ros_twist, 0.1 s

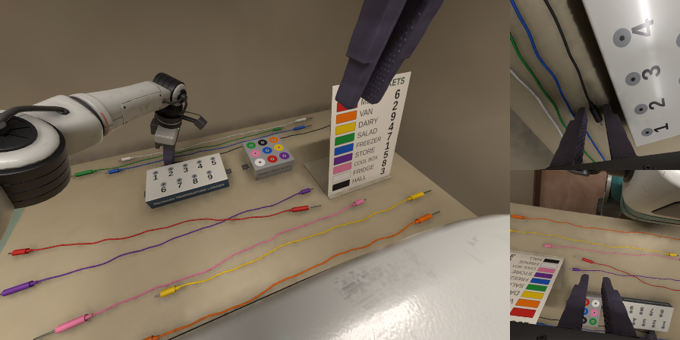R 281 -198 1214, 0 0 -100, 0 100 0, 21. L 626 114 865, 8 33 -94, -97 22 0, 26. Base. Camera 142 -26 1303, 61 -22 -76, -34 -94 0

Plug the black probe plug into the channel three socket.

right_twist: {linear: {x: 0.000, y: 0.000, z: 0.000}, angular: {x: 0.00, y: 0.00, z: 0.00}}
right_gripper: {position: 0.021}
left_twist: {linear: {x: 0.000, y: 0.000, z: 0.000}, angular: {x: 0.00, y: 0.00, z: 0.00}}
left_gripper: {position: 0.000}
cmd_vel: {linear: {x: 0.000, y: 0.000}, angular: {z: 0.00}}
